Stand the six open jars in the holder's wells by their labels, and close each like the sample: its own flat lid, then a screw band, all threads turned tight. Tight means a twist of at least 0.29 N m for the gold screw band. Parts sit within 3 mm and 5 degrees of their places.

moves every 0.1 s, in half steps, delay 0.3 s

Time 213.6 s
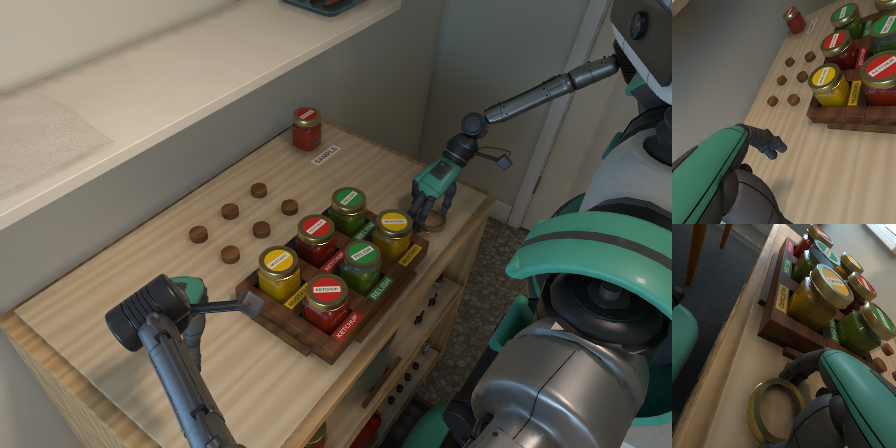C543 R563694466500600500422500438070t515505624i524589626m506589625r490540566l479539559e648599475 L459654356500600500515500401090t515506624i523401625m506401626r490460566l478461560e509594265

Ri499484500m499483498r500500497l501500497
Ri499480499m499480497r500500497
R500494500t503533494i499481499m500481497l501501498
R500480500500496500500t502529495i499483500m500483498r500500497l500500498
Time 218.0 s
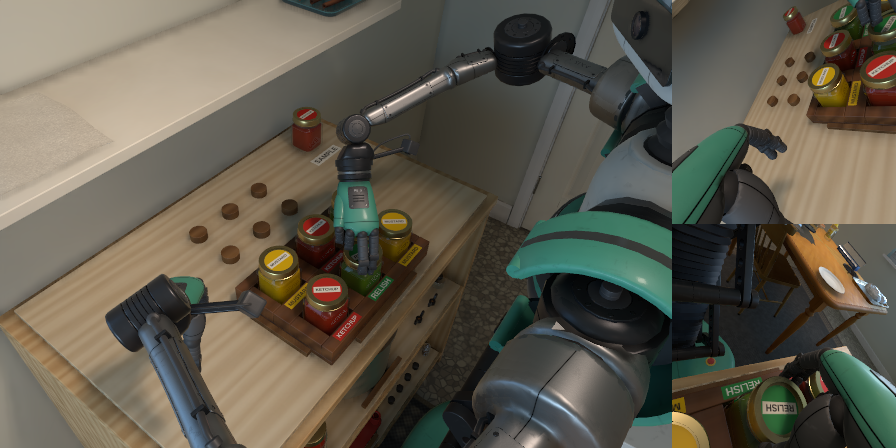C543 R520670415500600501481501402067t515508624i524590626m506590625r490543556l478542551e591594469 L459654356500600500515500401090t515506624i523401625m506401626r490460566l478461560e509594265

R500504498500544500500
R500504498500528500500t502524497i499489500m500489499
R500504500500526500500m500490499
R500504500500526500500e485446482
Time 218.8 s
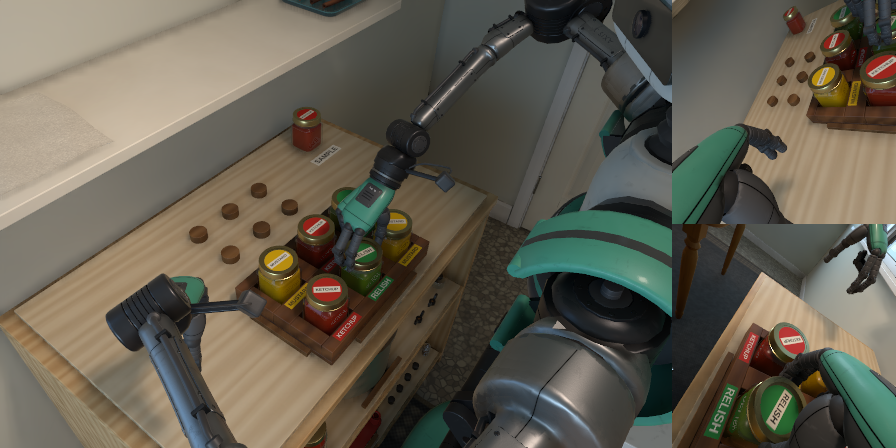C543 R520670414500600500424500435067t515507624i524590626m506589625r490543556l478542551e594573468 L459654356499600500515500401090t515506624i523401625m506401626r490460566l478461560e509593265

R505506495499522496500t501522498i499491500m500491500e527538532
R500504500500526500500t504521498
R500504502500528500500t506521499i499492501m500492500e538570545
R500504500502526500500t505520499
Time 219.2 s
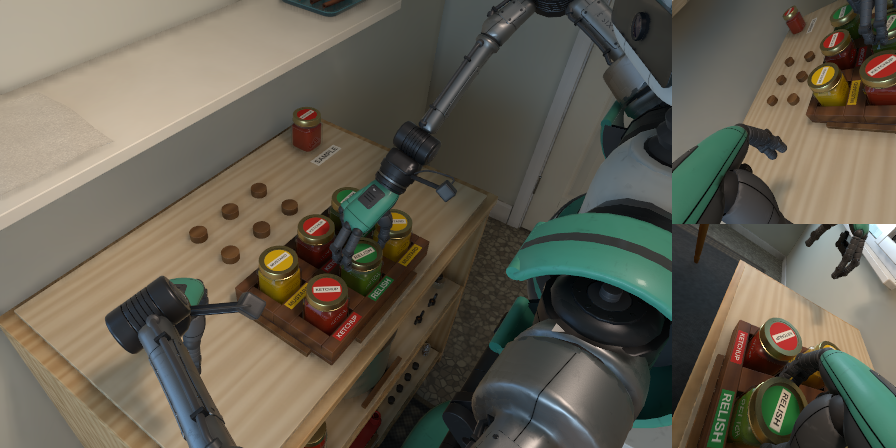C543 R521670414500600499414500449067t512507624i523590625m506590625r490543556l478542551e592567464 L458654356500600500515500401090t515506624i523401625m506401626r490460566l478461560e509594265

R500504498502526500500e524550522
R500504498500526498500t503523498i499489500m500490499e519548517
R500504500500526498500t503529496i499486500m500487499
R500504500502532498500t504535494i499484499m500484498
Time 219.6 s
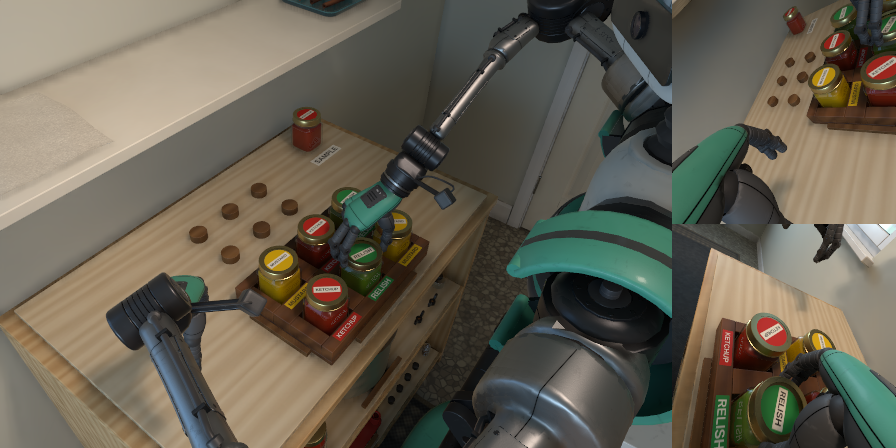C543 R521670414499600500406499466068t514508624i523590626m506590625r490543556l478542551e598580471 L459654356500600500515500401090t515506624i523401625m506401626r490460566l478461560e509594265

R500506500502560498500
R500506500502590498500t504534494
R500506500502606498500t504532495i499485500m501486499e445542474
R500506500502608498500t504529496i499487500m501487499
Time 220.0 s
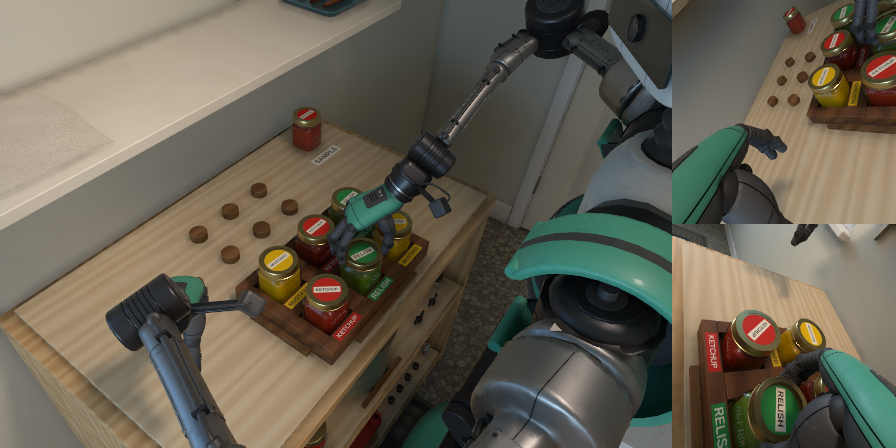C543 R520670414500600500400500491067t515508624i523590625m506589625r490543556l478542551e599588473 L459654356499600500515500401090t515506624i523401625m506401626r490460566l478461560e509595265

R498506500502608498500t503526496i499489500m501489499e421536450
R498506498502610498500t503523497i499490500m500490499
R498506498502610498500t503522498m500491500e430544441
R500506500499606496500t504521498i499491500e437530439
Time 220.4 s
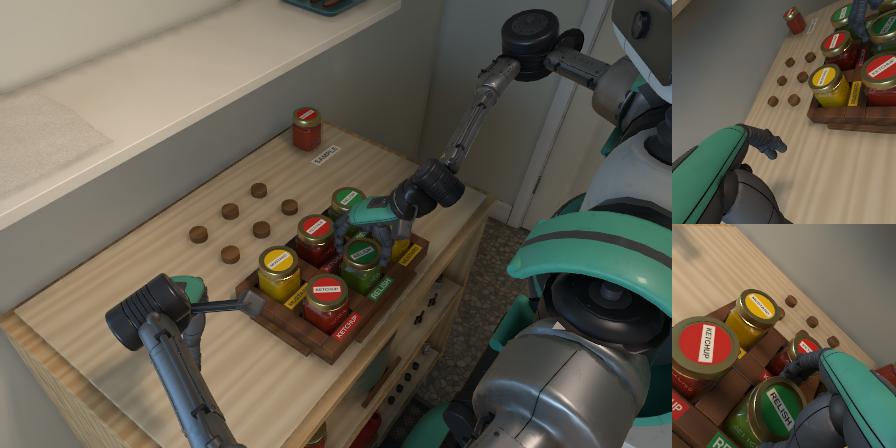C543 R520670414499600500428499570067t514508624i523590625m506590625r490543556l478542551e587597466 L459654356500600500515500401090t515506624i523401625m506401626r490460566l478461560e509594265

R500504500499592496500t504520499e451512449
R500504500499572496500m500491500
R500504500500542498500
Rt504524497i499488500m500488499
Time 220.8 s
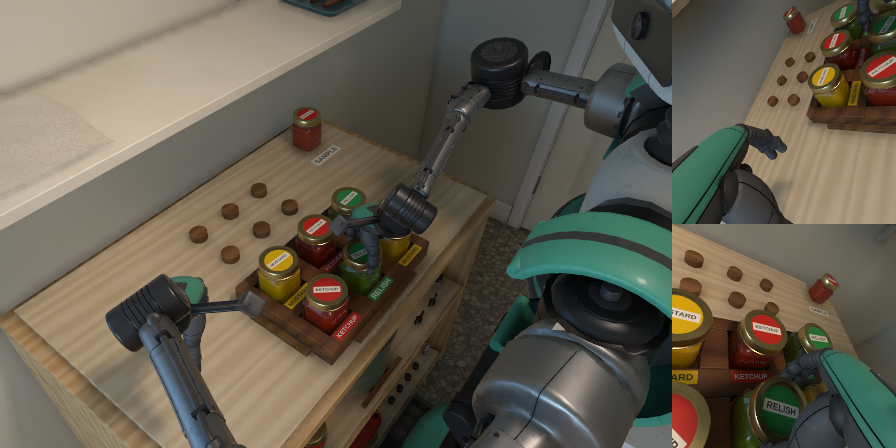C543 R520670414499600500484500599068t515508624i523590625m506590625r490544556l478542551e574603455 L459654356499600500515500401090t515506624i523401625m506401626r490460566l478461560e509594265

Rt504530495i499485500m500485498
Rt504532494i499484500m500484498
Rt503524497i499488500m500488499
Rt500508500i500496500m500496500
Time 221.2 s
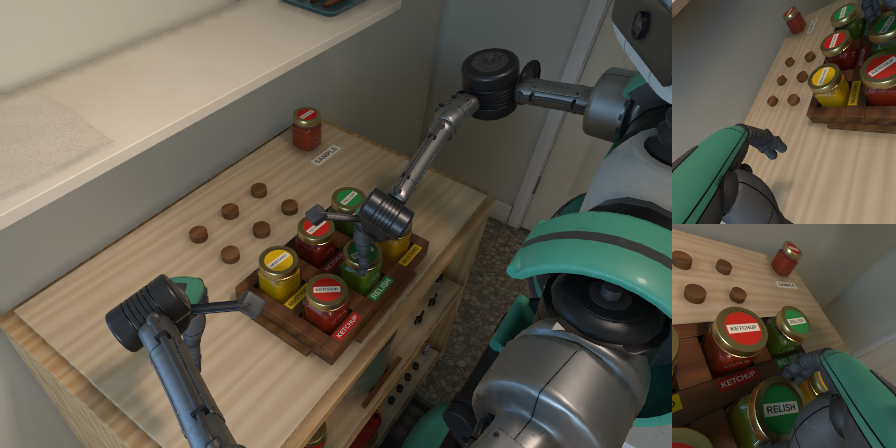C543 R520670414499600501502499600067t515508625i523591625m506590625r490544556l478542551e572605452 L459654356500600500515500401090t515506624i523401625m506401626r490460566l478461560e509594265

R500502502498498498500t499499500i500501500m500501500
R500502500498478498500t499499500i500502500m500502500
R500502500500452500500t500499500i500502500m500502500e516472524
R502502502500424502500t500498500i500503500m500503500
R502500502498404500500t500493500i500505500m500505500r500499501l500499501e545452551
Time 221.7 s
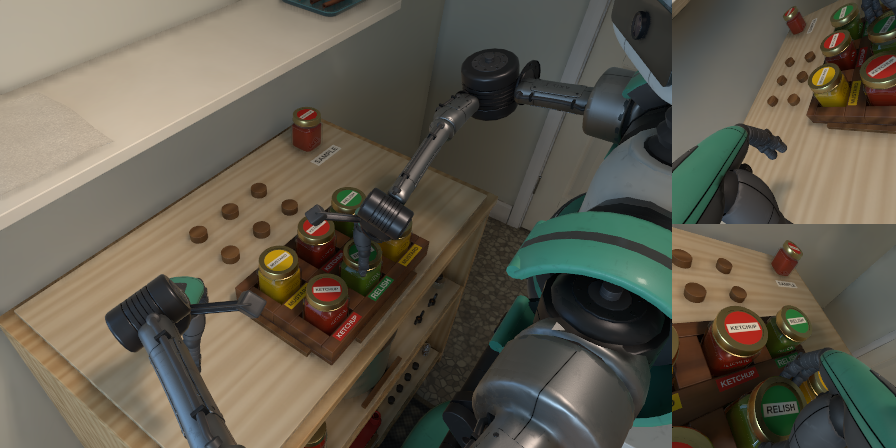C543 R520670414500600500496500600071t515506625i523592625m505591625r490544556l478542551e572604453 L459654356500600500515500401090t515506624i523401625m506401626r490460566l478461560e509594265

R504502501498396500500t499491499m501505500r500499502l500500503
R502502502500394500500i500502500m501502500r500498506l500499504e568456556
R502500502500392502500t500497500r500499504l501497504
R502500500498392502500r500498506l501498505e578458546
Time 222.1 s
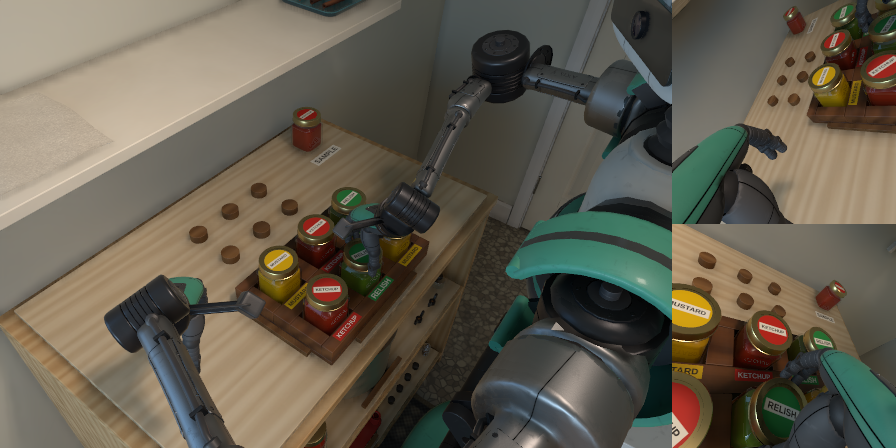C543 R520670414500600500445500583079t515502625i523596625m505595625r490543556l478541552e581596462 L459654356500600500515500401090t515506624i523401625m506401626r490460566l478461560e509594265

R502502500498394500500r500499505
R500500502498398500500e550452520
R500500502496416501500l500500502
R498500502496436503500r500500501e505444493
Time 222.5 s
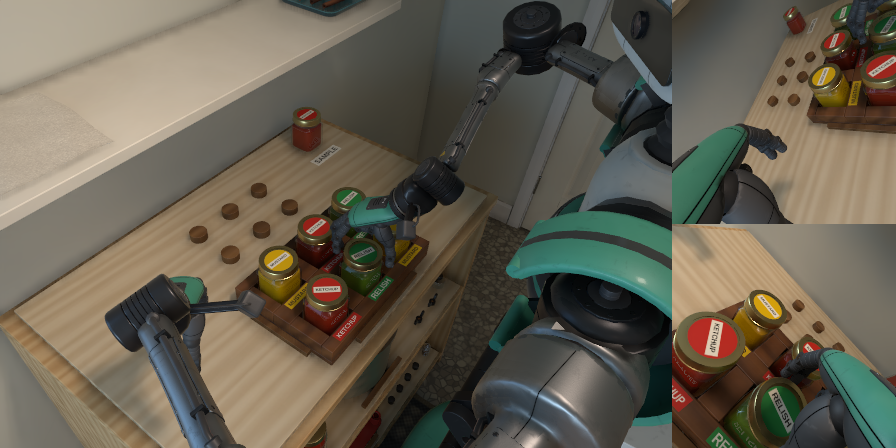C543 R521670414500600501402500521085t515497624i523597625m506596625r490541562l479539557e595588471 L459654356500600500515500401090t515506624i523401625m506401626r490460566l478461560e509594265

R498502500498446502500
R500502500500450500500e475436474 Le500496500
R500504502500456500500e480460479
R494500503500460502500e503510506
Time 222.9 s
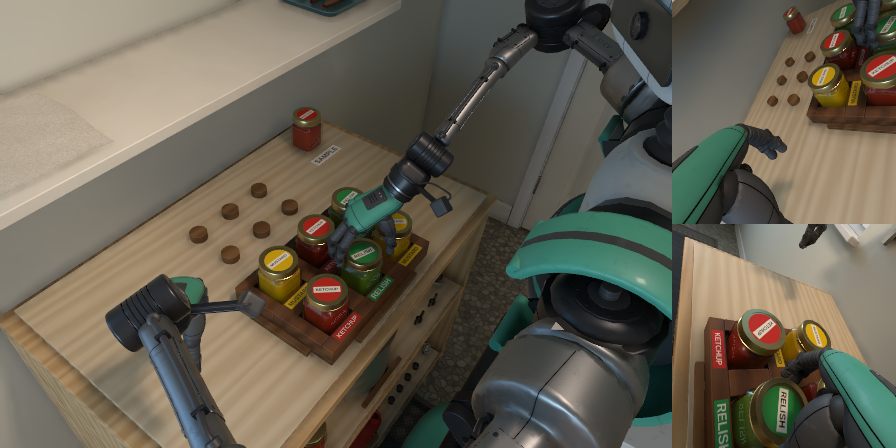C543 R521670414500600500407500464085t515497625i523597625m506596625r490540565l478539560e597577470 L458654356500600500515500401090t515506624i523401625m506401626r490460566l478461560e509593265

R496500501500462502500
R500500500498462500500
R502502500498460500500e524576522
R500502500500450500500e514588514
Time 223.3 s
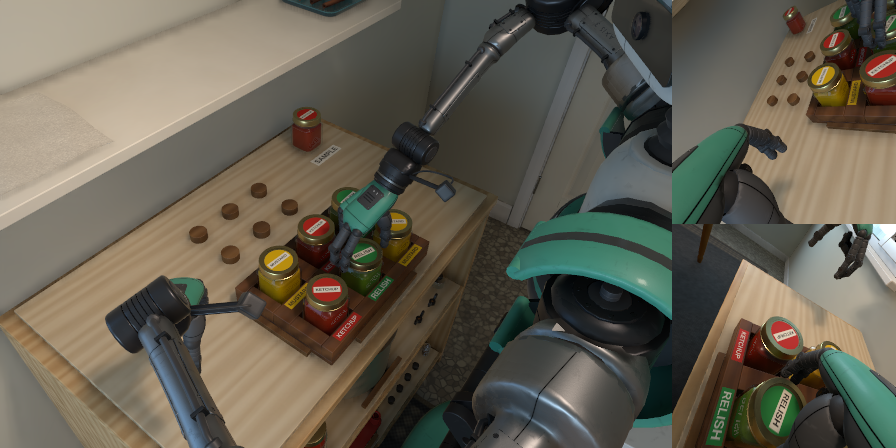C543 R520670414500600501425500434085t515497625i523597625m506596625r490540566l478539560e596577470 L458654356500600500515500401090t515506624i523401625m506401626r490460566l478461560e509594265

R500504502500426500500e494594499
R498502502500404500500
R500502500500394502500
R498502498500392502500
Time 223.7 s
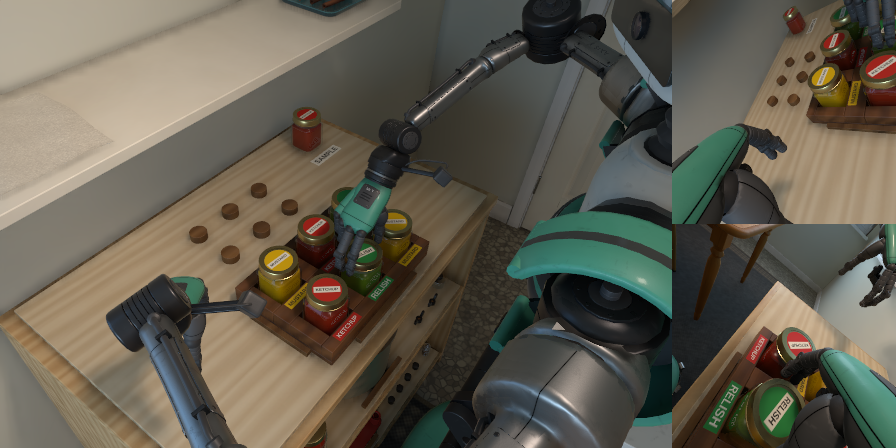C543 R520670415501600500456501410085t515497625i523597625m506596625r490540566l478539560e598595473 L459654356499600500515500401090t515506624i523401625m506401626r490460566l478461560e509594265

R498504498500392500500e418508444
R500504498500392500500
R500502500502392502500e423492436
R500502500502400502500
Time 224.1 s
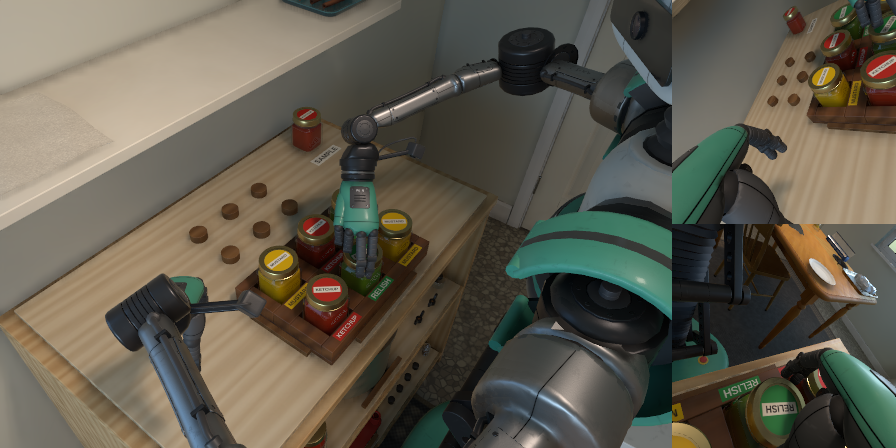C543 R520670415500600499521499402085t515497625i523597625m506596625r490540566l478539560e584603464 L459654356499600500515500401090t515506624i523401625m506401626r490460566l478461560e509594265

R498502500504416501500e449480448
R498504502504438499500
R498502502504468499500
R500502502502490500500
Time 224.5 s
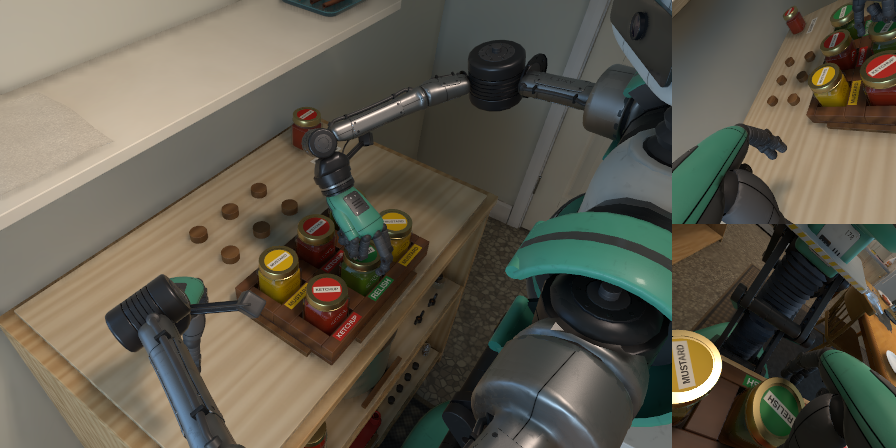C543 R520670414500600499585499447085t515497625i523597625m506596625r490540566l478539560e571602452 L458654356500600500515500401090t515506624i523401625m506401626r490460566l478461560e509594265

hold
hold
R500504500t500504500i501495500m500495500
Rt500510500i501489500m500489500
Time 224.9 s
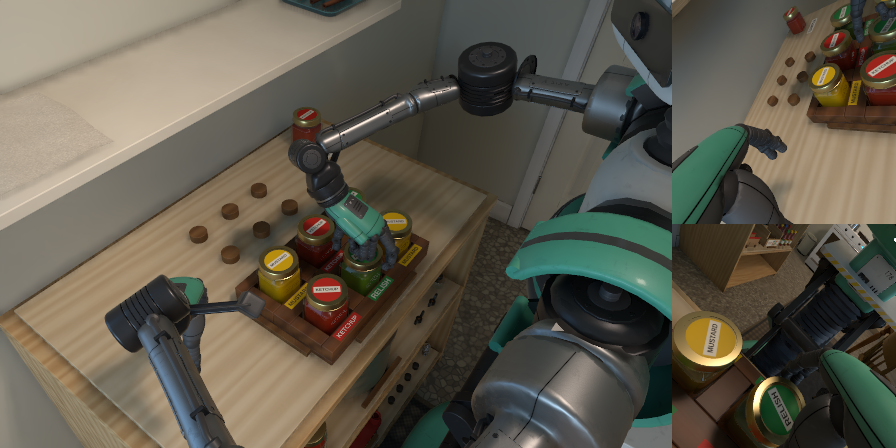C543 R520670414501600500592499460085t515497625i523597625m506596625r490540566l478539560e569601449 L458654356500600500515500401090t515506624i523401625m506401626r490460566l478461560e509594265

R502504500500504500500t500511500i500489500m500489500
R502502500500510500500i500496500m500496500l501500499
R500500500500526502500t501518500i499492501m500492500r500500497l501500497e511492516
R498500500500544500500t502532497i499485500m499485498
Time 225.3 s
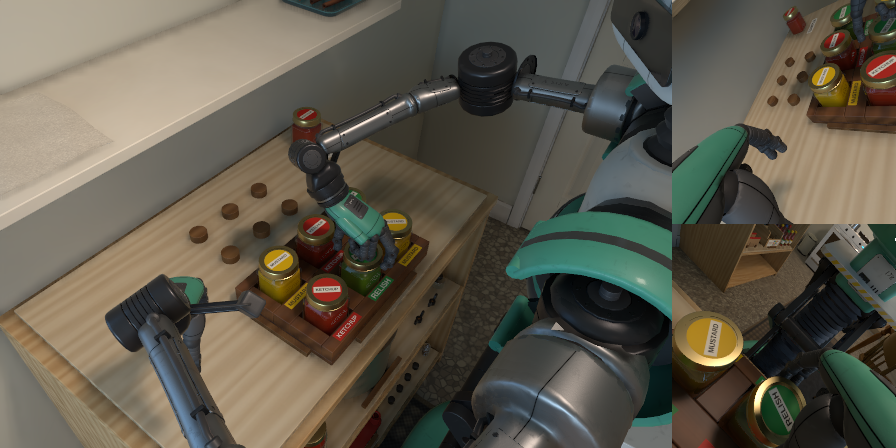C543 R520670414501600500591499460070t515504625i524589625m506589625r490540566l478539560e569601449 L459654356500600500515500401090t515506624i523401625m506401626r490460566l478461560e509594265

R500502502500572500500t503535496i498483500m499483498
R500502502500594500500t503535494i498480499m499480497r500500497l501500497e558500559
R500502502500604500500i498480498m500480496
R500502500500606500500r500500497e577490562
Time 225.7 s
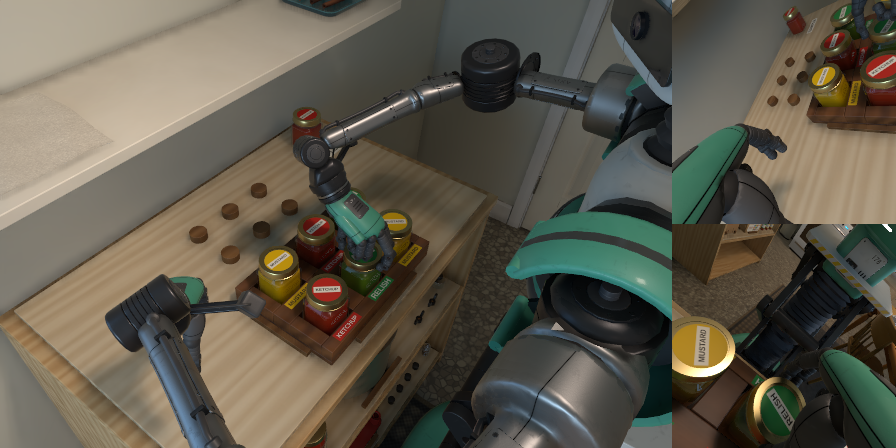C543 R520670414500600500574500433067t515507625i524589626m506589625r491540563l479539557e573602454 L458654356500600500515500401090t515506624i523401625m506401626r490460566l478461560e509594265

R502502500500606500500t502534494r499500497l500500498
R500500502500606500500t501533495i498482499m500482497l500500498e581474552
R500500502500608500500t501531495i499484499m499484497r500501497
R502500502500604502500t501529496i499486499m499485498r500501498l500501498e553438528
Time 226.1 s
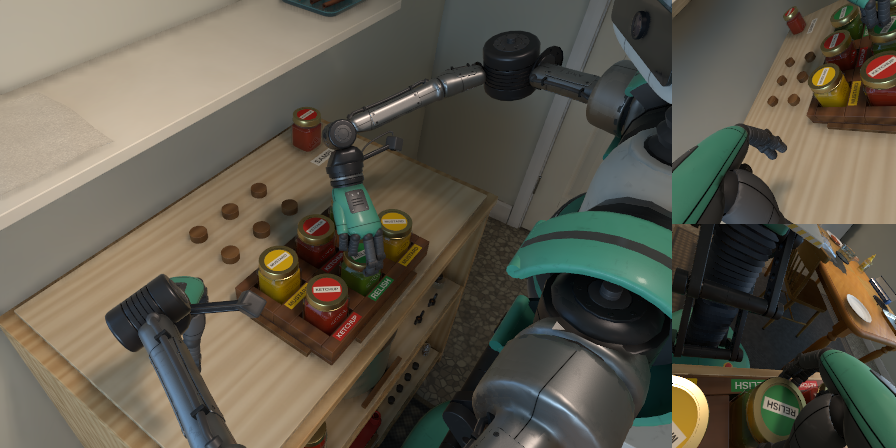C543 R520671414501600501507501400066t515507625i524587625m506588625r491540560l480539554e589600467 L459654356500600500515500401090t515506624i523401625m506401626r490460566l478461560e509594265

R502500500498584502500t502527496m499486498e531426513
R502500500500564502500t502526497i498487499r499501499
R502500500500554500500t502525497m500487498l500501499
R502502500500552498500t502522498i499489500m500488499r500501499e499466496
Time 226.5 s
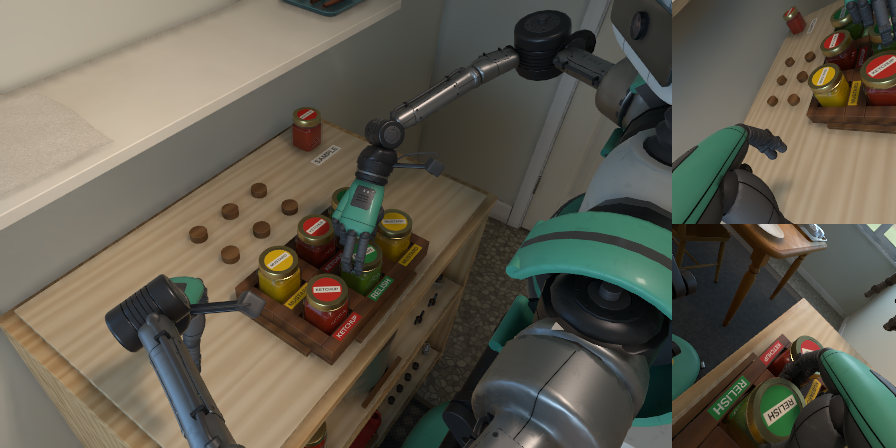C543 R520671415500600500440500420066t515507625i524587625m506588625r490541557l479540552e599590473 L459654356500600500515500401090t515506624i523401625m506401626r490460566l478461560e509594265

R504502499500552498500t502521499m500489499r500502499
R504502499500556498500t502520499i499490500l500501500
R502500498500558500500
R502502498502566500500t503525498i499487500m500486498
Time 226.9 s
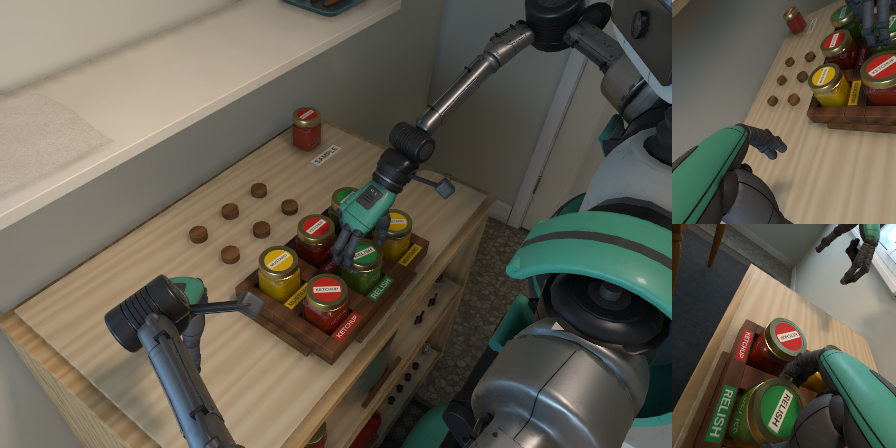C543 R520671414500600500417500445067t514506625i524587625m506588625r490542556l478541551e599583472 L458654356500600500515500401090t515506624i523401625m506401626r490460566l478461560e509594265

R502502500502584498500t503530496i499485499m500484497
R502502500500600498500i499484499e463542484
R500502498502606498500t503530496
R500502498502608498500
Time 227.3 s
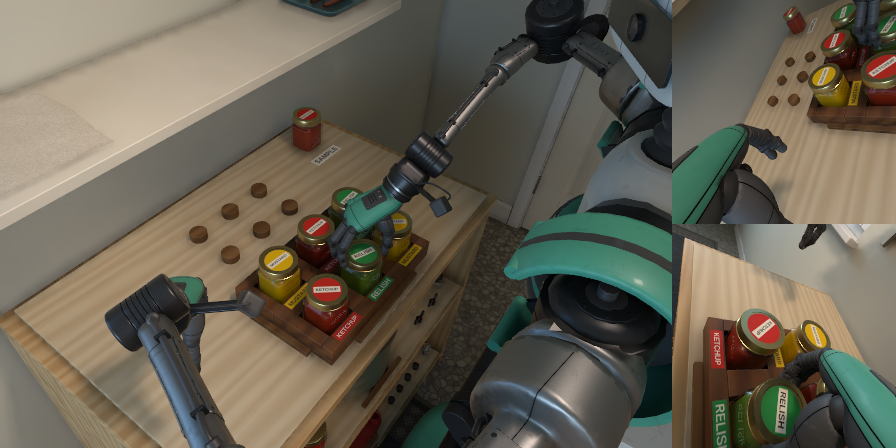C543 R520671414500600500401500487067t514506625i524588625m506588625r490543556l478542551e600592473 L458654356500600500515500401090t515506624i523401625m506401626r490460566l478461560e509594265

R500502500502608498500t504529496i498485499e423536450
R500502500502608498500
R500502498502608498500t503528497i498486500m500486498e429538439
R502502498501604496500e433512440
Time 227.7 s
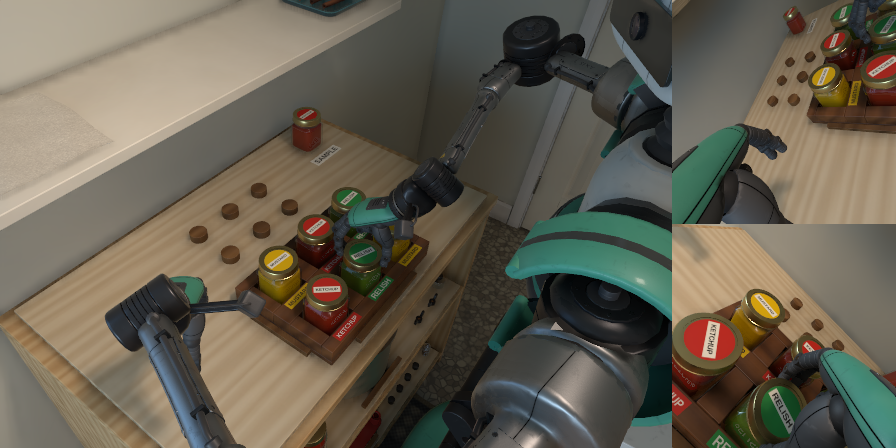C543 R520671414499600499419500559067t514506625i524587625m506588625r490543556l478542551e587601466 L459654356500600500515500401090t515506624i523401625m506401626r490460566l478461560e509594265

R500502498501588496500t503526498i499488500m500487499e447498450
R500500498501566496500t505526497m500486498
R504500499499536496500t512528497i498487499m499485498
R506502499500514498500t516528497m498483497
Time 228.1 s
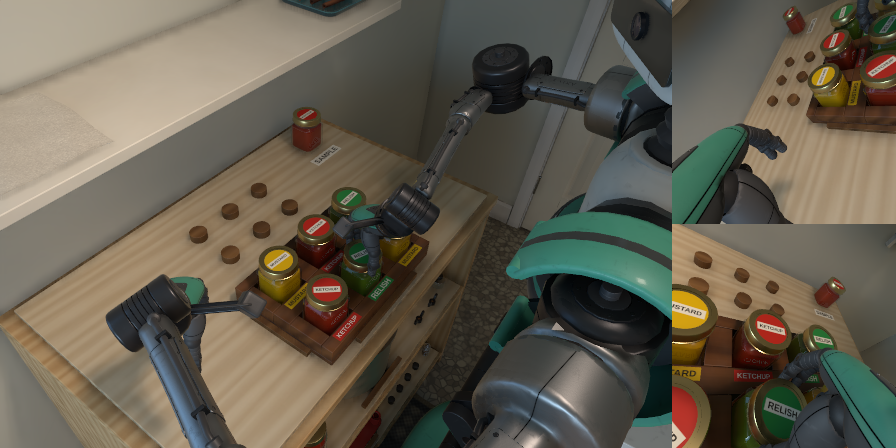C543 R520671414499600500480500598067t511506624i524587626m507588625r490543556l478542551e574605454 L459654356500600500515500401090t515506624i523401625m506401626r490460566l478461560e509594265

hold
Rt519527497i495488499m498484497
R504500499t512517500i497492500m499489499
Rt502504500i499498500m500497500
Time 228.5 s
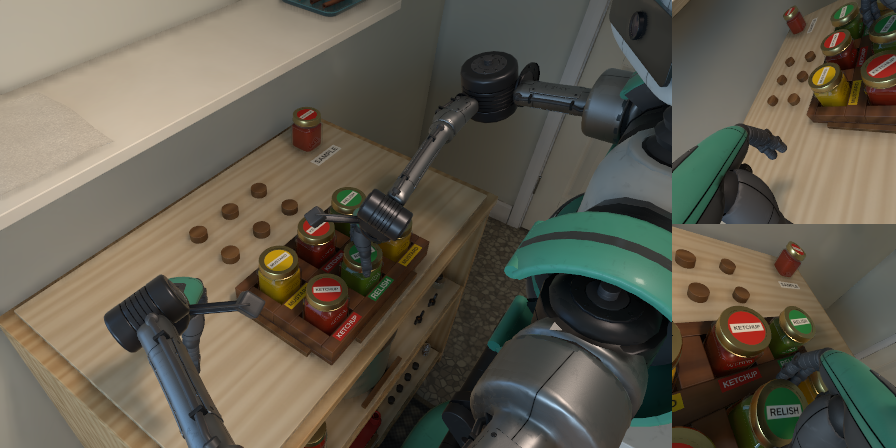C543 R520671414499600501500499600066t507507624i527586625m508589625r490543556l478542551e572606452 L458654356500600500515500401090t515506624i523401625m506401626r490460566l478461560e509594265

R502498502t498499500i500501500m500501500
Rt498499500i500501500m500501500
R502494500t499499500i500502500m500502500
R502486500t500499500i500502500m500503500e498482502
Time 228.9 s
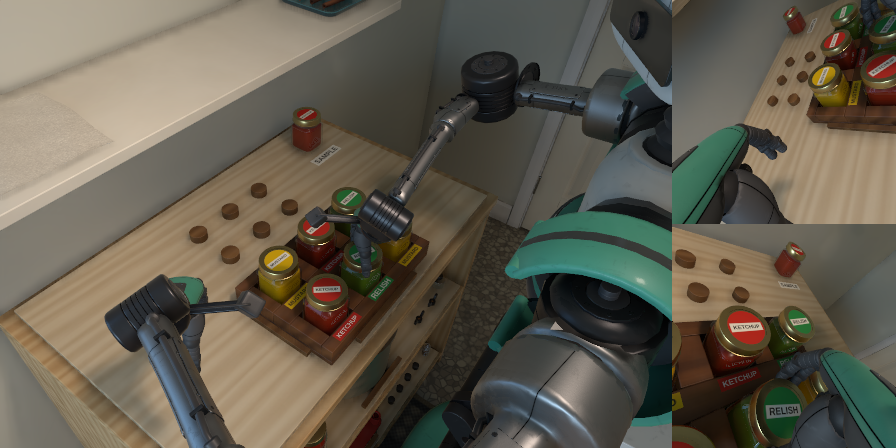C543 R520671414500600501501499600069t507505624i527588625m508590625r490543556l478542551e572606452 L458654356500600500515500401090t515506624i523401625m506401626r490460566l478461560e509594265

R505476505t502493500i499508500m500507500r500499502l500499501e502470510
R512468522t505488500i498512500m499511500r500500504l500500503e514468524
R522466545500492500500t506487500i497513500m499512500r500499504l500499503e538468547
R534472571500468500500t506491499m499507499r500498506l501498506e573458573
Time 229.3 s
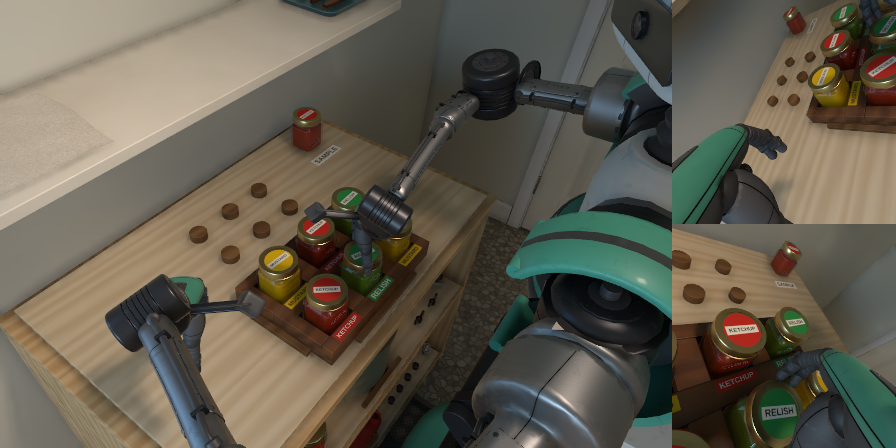C543 R521667415500600500502500600079t507501624i527594626m508595626r490542557l478541552e572603453 L458654356500600500515500401090t515506624i523401625m506401626r490460566l478461560e509594265

R543480590500444500500m500503500r500498505e605450586
R548486598500434500500i499500500r500499504l500500503e634450588
R548488598500432500500t501499500r500500502l500500502
R548490598500432500500r500500502
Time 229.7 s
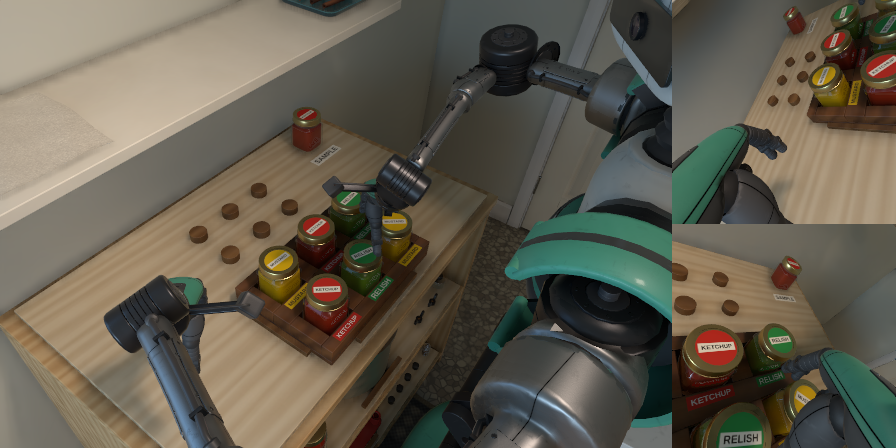C543 R528661431499600500475500597096t514490623i524603625m507604625r490541564l479539558e586596466 L458654356500600500515500401090t515506624i523401625m506401626r490460566l478461560e509594265

R548488598500432500500
R548490598500432500500m499500500l501500501
R548490598500432500500
R546490598500434500500
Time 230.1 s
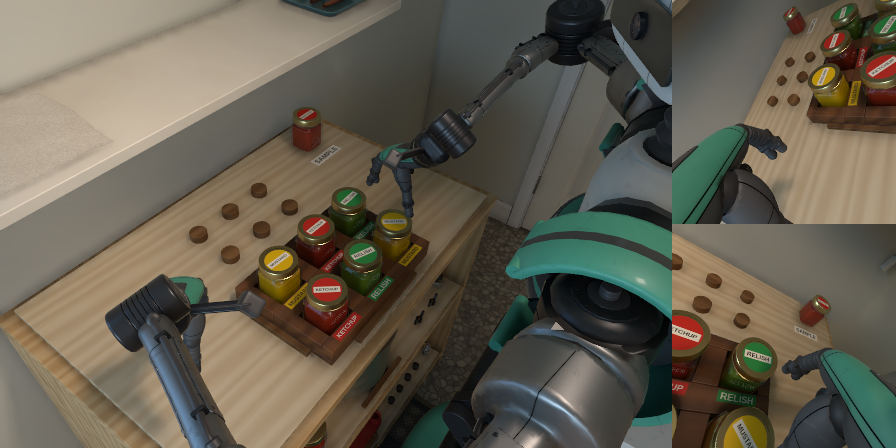C543 R538658451500600500431500573096t515489623i524604625m507605626r490541566l478539559e621590478 L458654356500600500515500401090t515506624i523401625m506401626r490460566l478461560e509594265

R544490596500436502500
R541490591500438502500
R538490587500440502500
R536492581500444502500
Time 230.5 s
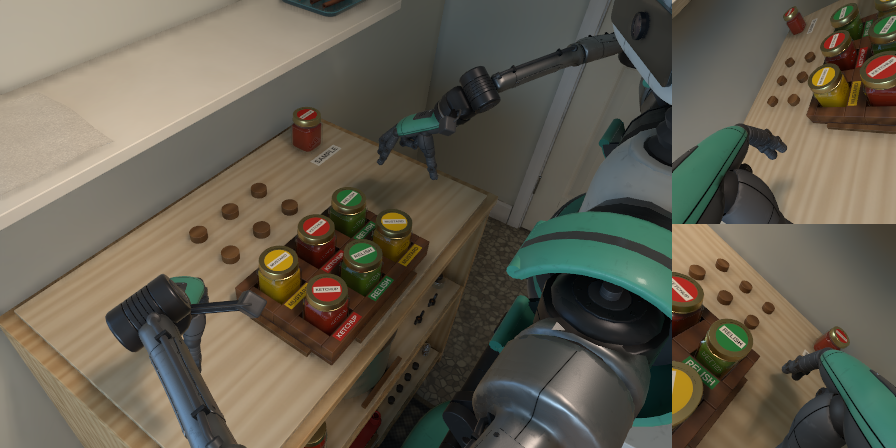C543 R547656469501600499408501538096t515489623i524604625m506605626r490541566l479539559e652592474 L459654356500600500515500401090t515506624i523401625m506401626r490460566l478461560e509594265

R535494575500448502500
R528496558502458500500
R518496538502472500500
R509500517500484500500
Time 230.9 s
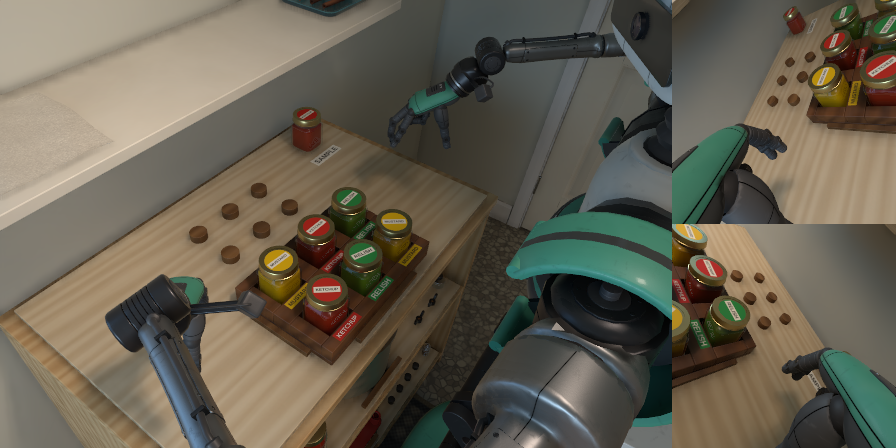C543 R556654488500600499400500495096t515489623i524604625m506605626r490541566l479539559e659593471 L459654356500600500515500401090t515506624i523401625m506401626r490460566l478461560e509594265

hold
R500502500
hold
hold
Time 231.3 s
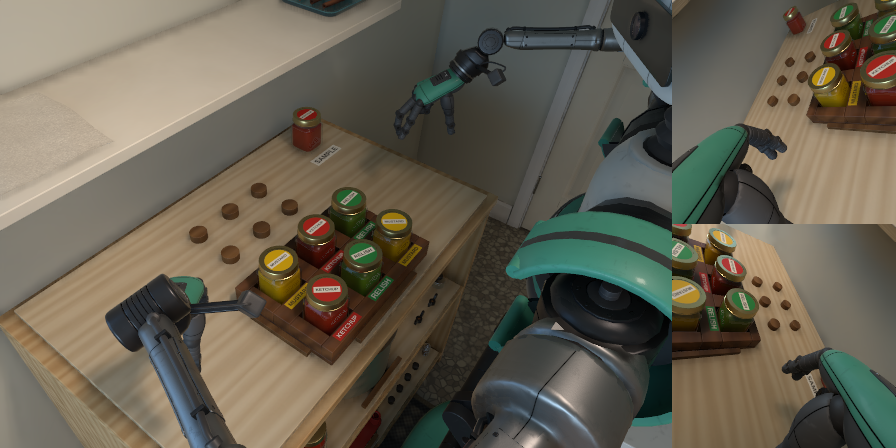C543 R557654492500600500401500485096t515489623i524604625m506605626r490541566l479539559e659593471 L459654356500600500515500401090t515506624i523401625m506401626r490460566l478461560e509594265

hold
hold
hold
hold
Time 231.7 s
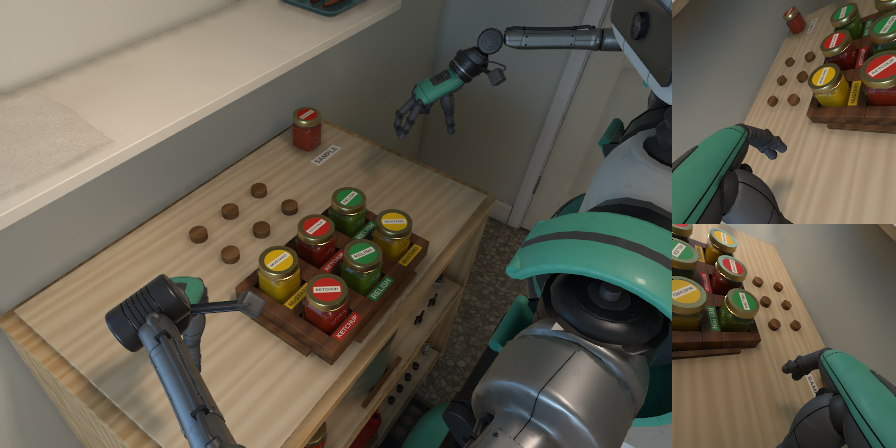C543 R557653492500600500401500485096t515489623i524604625m506605626r490541566l479539559e659593471 L459654356500600500515500401090t515506624i523401625m506401626r490460566l478461560e509594265

hold
hold
hold
hold
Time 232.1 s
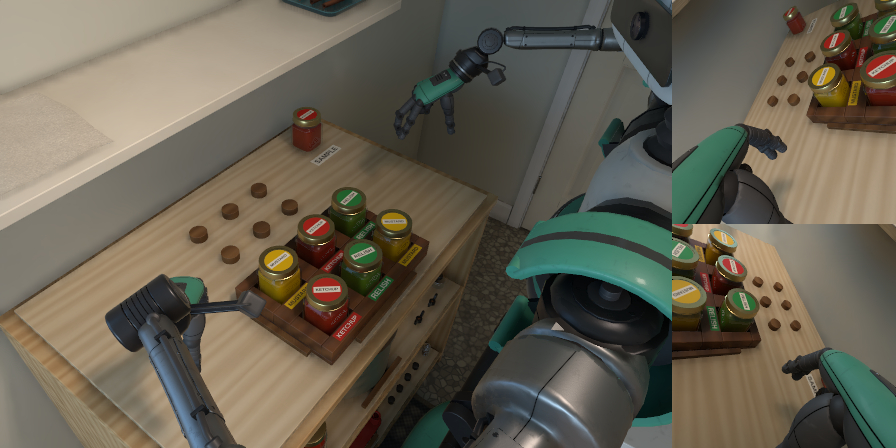C543 R557653492500600500401500485096t515489623i524604625m506605626r490541566l479539559e659593471 L459654356500600500515500401090t515506624i523401625m506401626r490460566l478461560e509594265

done
